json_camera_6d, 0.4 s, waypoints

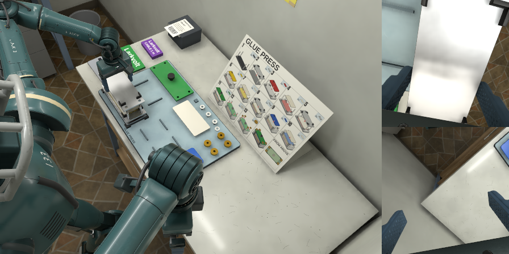R -29 175 623, -4 55 84, -7 -84 54, 110. L -269 -164 1206, -4 55 83, -83 45 -33, 86. Base. Camera 1054, 4 -55 -84
{"right": {"position": [-0.029, 0.175, 0.623], "rotation": [-0.996, 0.040, -0.074, -0.074, -0.836, 0.544], "gripper": 0.110}, "left": {"position": [-0.269, -0.164, 1.206], "rotation": [0.558, 0.704, -0.439, -0.829, 0.448, -0.335], "gripper": 0.086}, "base": [0.000, 0.000, 0.000]}

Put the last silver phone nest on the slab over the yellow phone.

{"right": {"position": [-0.029, 0.175, 0.623], "rotation": [-0.996, 0.040, -0.074, -0.074, -0.836, 0.544], "gripper": 0.110}, "left": {"position": [-0.269, -0.157, 1.218], "rotation": [0.558, 0.704, -0.440, -0.829, 0.448, -0.335], "gripper": 0.080}, "base": [0.000, 0.000, 0.000]}
